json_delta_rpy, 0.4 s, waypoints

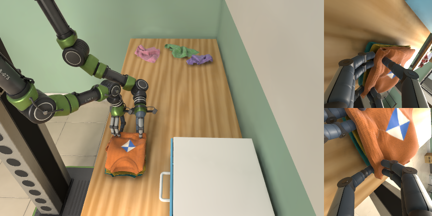R 353 39 844, 0 -56 -83, -32 -78 53, 15, tips 0 -17 145, 12 15 146, -12 15 146. L 461 33 843, 0 -58 -81, 18 -80 57, 16, tips 0 18 145, 12 -15 146, -12 -15 146. Base. Camera 608 -779 1765, -3 74 -67, 100 3 -1

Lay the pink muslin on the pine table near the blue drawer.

{"right": {"position": {"x": 1.6, "y": 3.5, "z": -2.6}, "rotation": {"roll": 0.0, "pitch": -0.1, "yaw": 0.0}, "grip": 0.26, "thumb": {"thumb_x": 0.0, "thumb_y": -8.5, "thumb_z": 0.5}, "index": {"index_x": 0.0, "index_y": 9.9, "index_z": 0.1}, "middle": {"middle_x": 0.0, "middle_y": 9.1, "middle_z": 0.0}}, "left": {"position": {"x": -1.0, "y": 4.3, "z": -2.8}, "grip": 0.26, "thumb": {"thumb_x": 0.0, "thumb_y": 8.4, "thumb_z": 0.3}, "index": {"index_x": 0.0, "index_y": -9.6, "index_z": 0.2}, "middle": {"middle_x": 0.0, "middle_y": -9.0, "middle_z": 0.2}}}
